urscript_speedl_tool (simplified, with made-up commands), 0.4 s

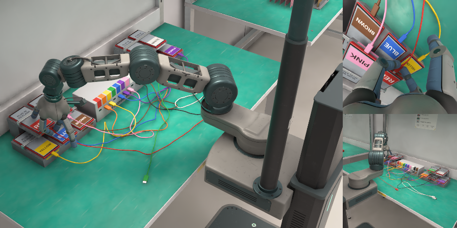R -417 1104 1229, -17 98 8, -58 -3 -81, 5, tips 0 -9 156, 97 0 156, 0 14 157, -98 0 155. Base. Camera 1201, 0 64 77, 100 0 0

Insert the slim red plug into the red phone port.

speedl(in_tool([-0.001, 0.003, 0.010, -0.02, 0.01, 0.01]), a=5)
rq_move(255)
set_thumb([0.000, 0.000, 0.000])
set_index([0.000, 0.000, 0.000])
set_middle([0.000, 0.000, 0.000])
set_ring([0.000, 0.000, 0.000])
set_base([0.000, 0.000, -0.003])
